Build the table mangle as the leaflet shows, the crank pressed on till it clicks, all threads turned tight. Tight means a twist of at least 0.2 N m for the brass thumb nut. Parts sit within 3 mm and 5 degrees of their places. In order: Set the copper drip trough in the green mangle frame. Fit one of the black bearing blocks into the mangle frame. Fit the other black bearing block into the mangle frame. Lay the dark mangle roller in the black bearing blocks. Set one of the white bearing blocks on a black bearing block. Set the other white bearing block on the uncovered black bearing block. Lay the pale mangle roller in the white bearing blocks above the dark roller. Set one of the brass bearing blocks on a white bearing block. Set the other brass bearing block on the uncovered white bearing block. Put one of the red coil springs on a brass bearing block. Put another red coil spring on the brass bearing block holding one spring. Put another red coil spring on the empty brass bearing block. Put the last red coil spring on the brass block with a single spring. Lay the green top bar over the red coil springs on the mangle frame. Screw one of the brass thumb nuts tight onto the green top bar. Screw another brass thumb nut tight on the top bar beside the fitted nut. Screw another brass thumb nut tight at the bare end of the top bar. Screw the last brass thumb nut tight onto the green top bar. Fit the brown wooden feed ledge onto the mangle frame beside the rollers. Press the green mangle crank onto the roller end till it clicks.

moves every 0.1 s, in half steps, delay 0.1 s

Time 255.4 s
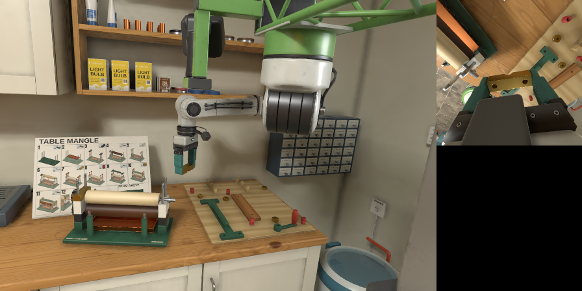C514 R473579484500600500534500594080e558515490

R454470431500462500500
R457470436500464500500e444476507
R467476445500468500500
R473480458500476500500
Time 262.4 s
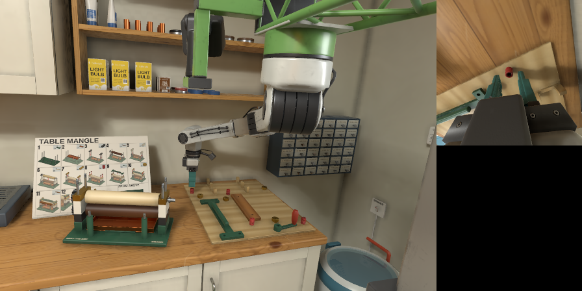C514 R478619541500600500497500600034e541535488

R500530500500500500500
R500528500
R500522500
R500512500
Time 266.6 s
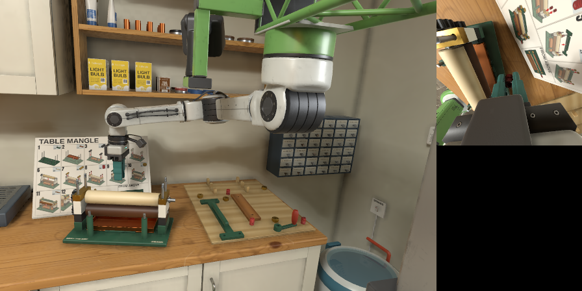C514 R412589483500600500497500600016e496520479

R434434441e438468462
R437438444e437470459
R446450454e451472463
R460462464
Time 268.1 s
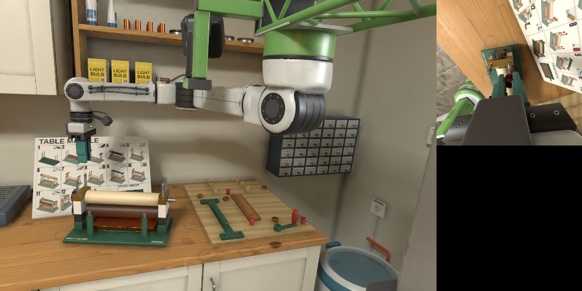C514 R394572467500600500497500600016e480512468

hold
R500516500502500499500
R500534500
R500540500
R500534500
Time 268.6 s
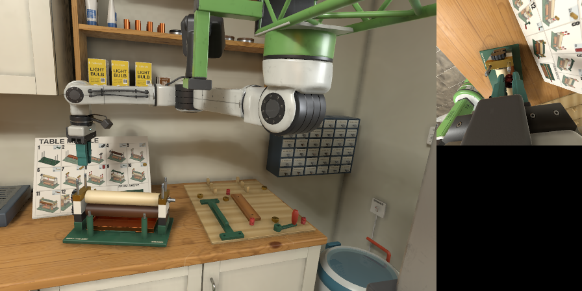C514 R394576467500600500497500600016e480515468

R502532499
R500530500
R500528500e499508498
R500526500
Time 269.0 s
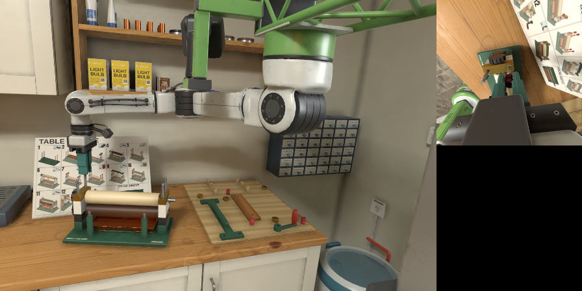C514 R394583467500600500497500600016e480518467

R500516500
hold
hold
hold
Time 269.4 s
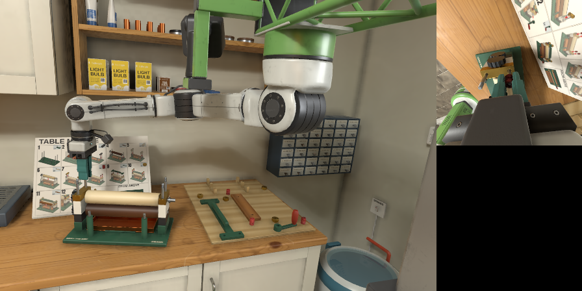C514 R394586467500600500497500600016e480519467

hold
hold
R500496500
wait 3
R502508499
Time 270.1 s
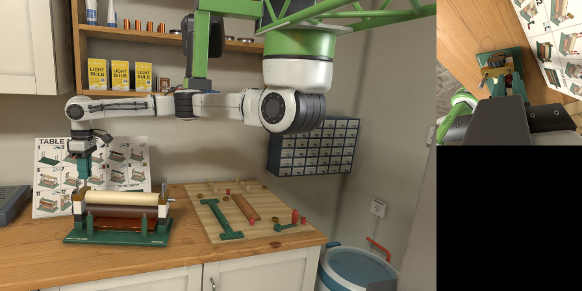C514 R394586467500600500497500600016e480519467

R502516499
R500526500
R500530500
R500528500
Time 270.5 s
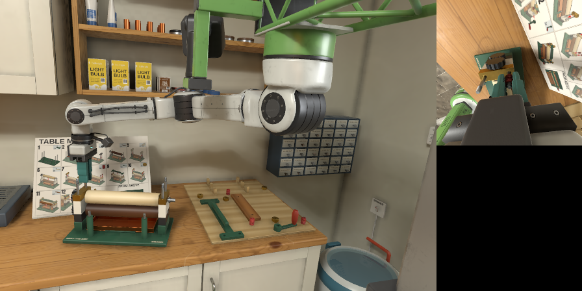C514 R394591467500600500497500600016e479522466

R500518500500500500512
R500508500
hold
hold
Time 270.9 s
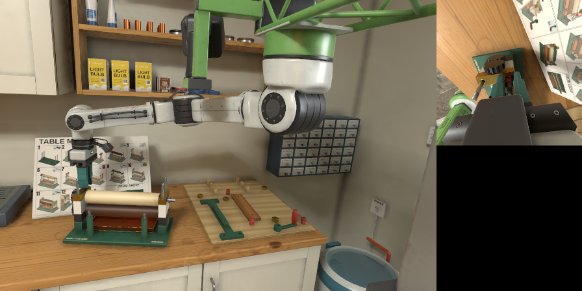C514 R394593467500600500497500600024e479524466

hold
hold
R500488500
R500474500
R502450499
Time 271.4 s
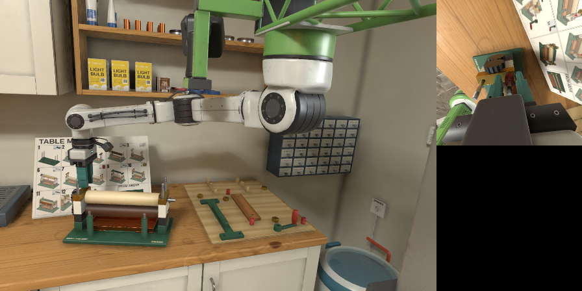C514 R394591467500600500497500600028e479523466

R504432501500502500500e507462510
R516434510500504500500e516458518
R531452518500506500500
R551488530500508500500
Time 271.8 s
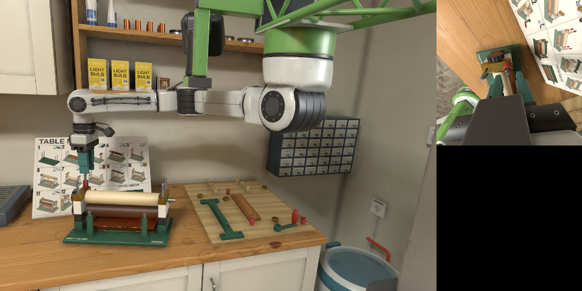C514 R397579469500600500500500600028e483515470

R567520540500512500500
R577546548500514500500e573524547
R579556547500514500500e574524542
R580560549500514500500
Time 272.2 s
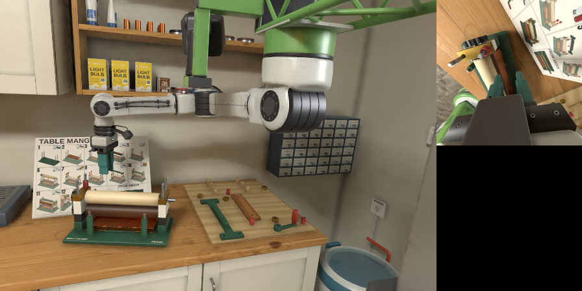C514 R412586478500600501509499600028e498519480

R580558549500514500500
R585550551500516500500
R587538553500516500506e585516526
R592530555499516498500e584510522
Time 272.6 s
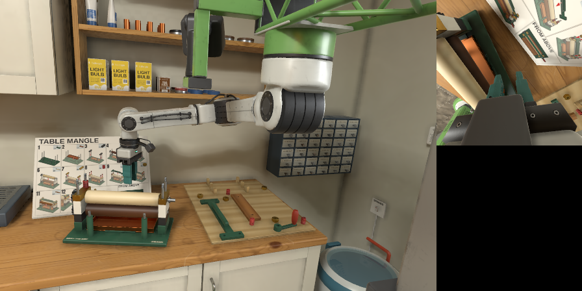C514 R428596488500600501519499598028e511525485

R595524557499516498500e585512518
R595526559500516500500e586514514
R595526559500518500500e586510509
R595522557500518500500e581510505
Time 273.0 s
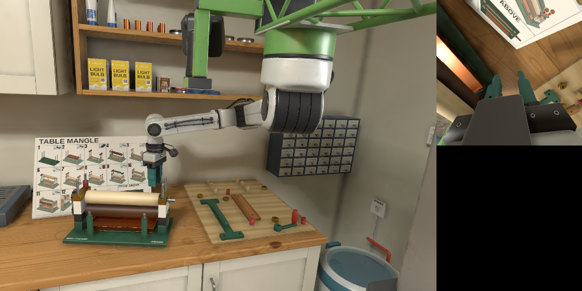C514 R450603502500600501532499595034e534528489

R595516557500516500500e580508501
R595510559500516500500e579498499
R597506558500518500500e576498496
R597502558500518500500e573498492
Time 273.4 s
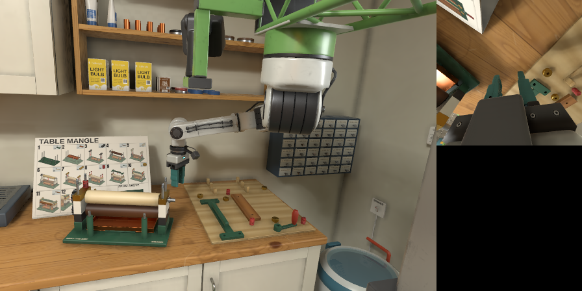C514 R471606514500600501544500590034e552529489

R597502558500518500500e570498489
R596504561500518500500e564496489
R596506561500516500500e559500486
R595512559500516500500e550502487
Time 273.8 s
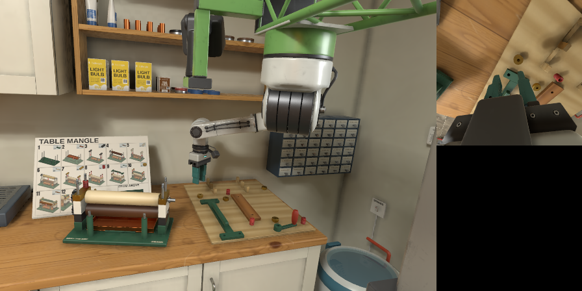C514 R489606525500600500554500584034e563528487

R595516557500518500500e544504487
R592522555499518498500e534506488
R590524554499516498500
R577522548502514499500
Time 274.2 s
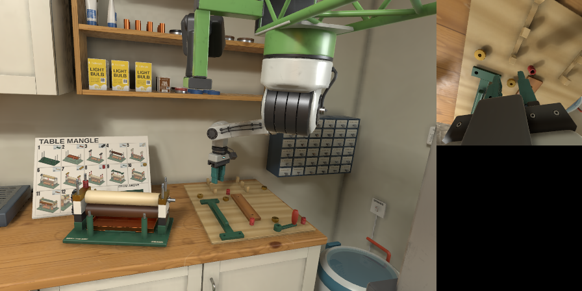C514 R511611539500600500565500576034e573530484

R562518538502510499500
R536510521500506500500
hold
hold
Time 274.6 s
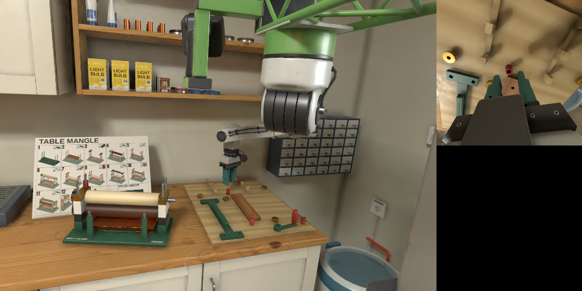C514 R520614544500600500569500572034e576532482

hold
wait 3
R498500499
hold
hold
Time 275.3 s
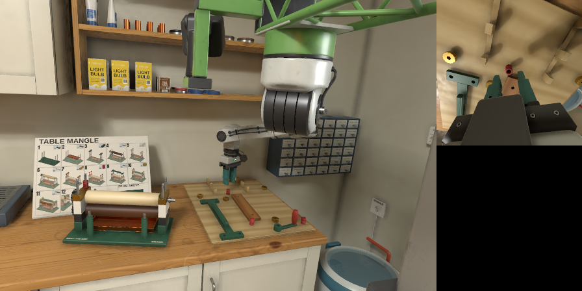C514 R520614544500600500569500572034e576532483

hold
R500502500
R500506500
R502514499
R502520499
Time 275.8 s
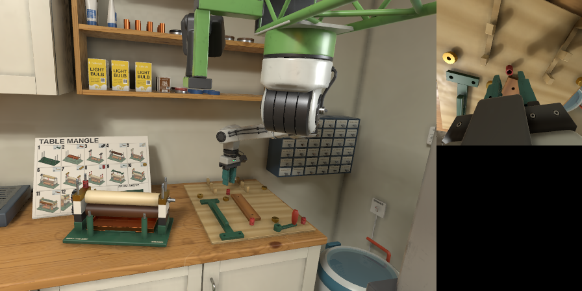C514 R519615544500600500569500572034e575533482

R500526500e494508500
R500530500
R500532500
R500532500
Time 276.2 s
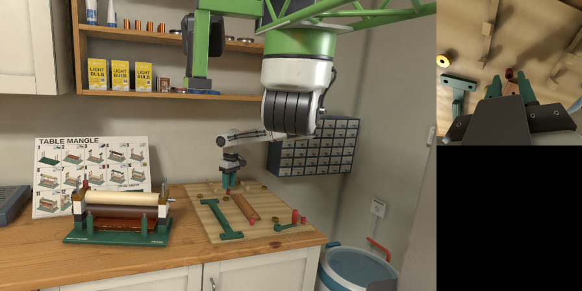C514 R520621544500600500569500572034e573536482

R500528500
R499522498
R501512498
hold
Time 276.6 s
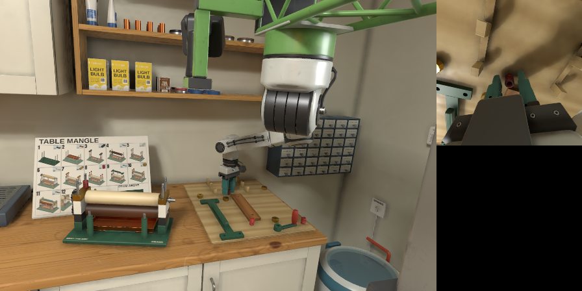C514 R519626544500600500569500572034e572539482

R500500500
R498500501500500500475
hold
R500498500
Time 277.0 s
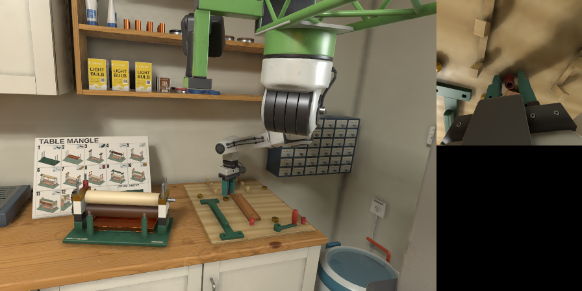C514 R519627544500600500569500572034e572539482

hold
hold
hold
hold
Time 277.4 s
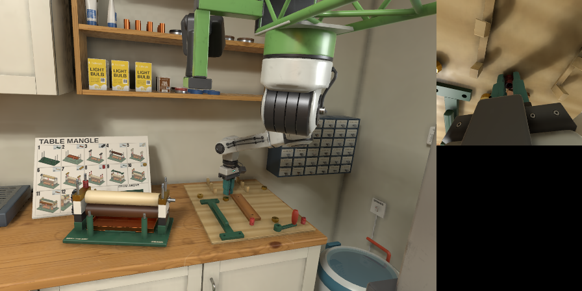C514 R520627544500600500569500572017e572539482

hold
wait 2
R500488500
R499474498
R491456492
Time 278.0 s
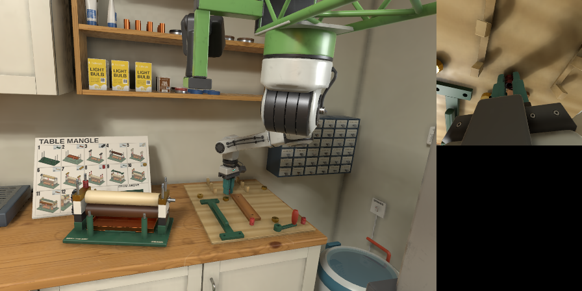C514 R519624544500600500569500572017e573537482

R478446484e510466505
R460444471e506464506
R443448459e495472510
R427458445e485482511
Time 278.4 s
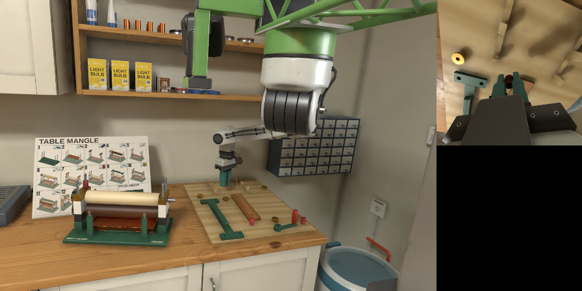C514 R511613538500600500569500572017e574531483

R416468438e476488511
R411476435e468496512
R411478435e462500512
R409482434e452496515
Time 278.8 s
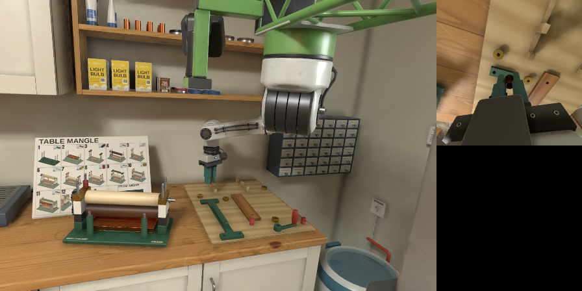C514 R493607525500600500569500572017e568529486

R409486434
R411486435
R414482436
R414474436e436490511
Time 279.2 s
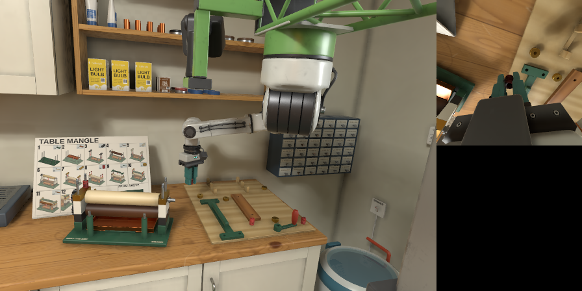C514 R474604511500600500569500572017e556530488

R414466436
R414462436
R414464438
R412466437e423486501
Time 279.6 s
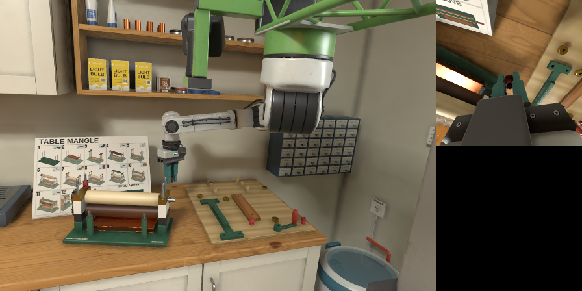C514 R456596497500600500569500572017e541527490

R414470436e415486497
R413476435e412490491
R411480435e410494486
R411482435e406492481
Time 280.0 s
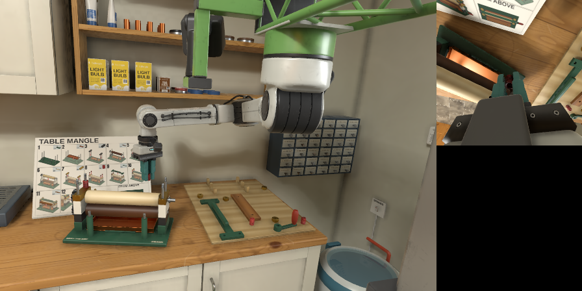C514 R439592485500600500569500572017e527525489

R411482435e409492476
R411480435e412490471
R412474437e410486465
R414464438
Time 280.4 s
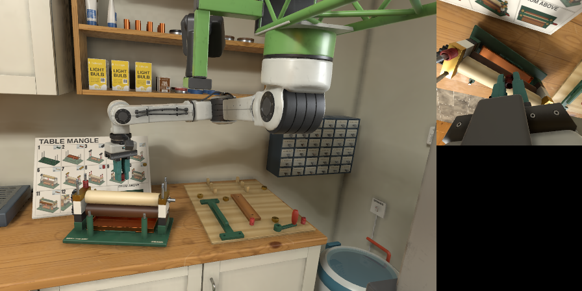C514 R418587470500600500569500572017e503522482

R417460440
R422454442
R427450445e425470452
R440454455e443468459
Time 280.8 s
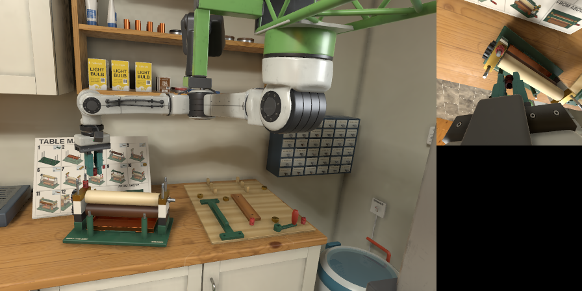C514 R401577458500600500569500572017e485518472

R455462468
R476476482
R489486491
hold
